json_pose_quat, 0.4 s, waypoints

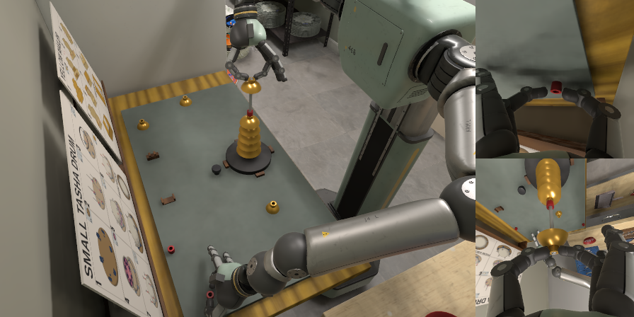R 450 -37 1194, 8 53 -84, -98 19 3, 11, tips 0 -17 129, 23 80 144, 0 12 131, -23 79 144. L 700 349 907, 44 -30 -84, 46 89 -8, 20, tips 0 20 129, 23 -99 132, 0 -18 131, -23 -102 130. Base. Camera 731 629 1680, -23 -63 -74, -94 34 0
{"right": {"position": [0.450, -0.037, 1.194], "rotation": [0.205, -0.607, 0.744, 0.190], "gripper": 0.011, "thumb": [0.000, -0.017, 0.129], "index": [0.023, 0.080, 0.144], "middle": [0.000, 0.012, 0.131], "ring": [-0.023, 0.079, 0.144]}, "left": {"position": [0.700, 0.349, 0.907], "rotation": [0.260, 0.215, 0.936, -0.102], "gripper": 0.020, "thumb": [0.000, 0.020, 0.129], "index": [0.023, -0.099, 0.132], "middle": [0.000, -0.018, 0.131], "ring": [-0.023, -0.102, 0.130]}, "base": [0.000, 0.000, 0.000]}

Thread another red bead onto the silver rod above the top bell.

{"right": {"position": [0.450, -0.038, 1.124], "gripper": 0.000, "thumb": [0.000, -0.013, 0.127], "middle": [0.000, 0.006, 0.128], "ring": [-0.023, 0.080, 0.144]}, "left": {"gripper": 0.000, "thumb": [0.000, 0.014, 0.129], "index": [0.023, -0.103, 0.129], "middle": [0.000, -0.010, 0.131], "ring": [-0.023, -0.102, 0.129]}}
